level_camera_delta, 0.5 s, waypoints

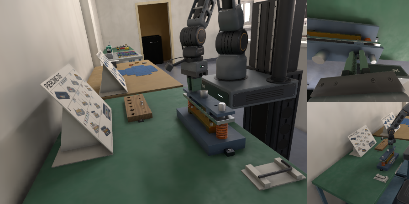R 136 228 740, 0 100 0, -46 0 89, 12. Base. Camera 371, -4 34 94, 99 11 0

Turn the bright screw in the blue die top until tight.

R500500500500622500488 B500500500
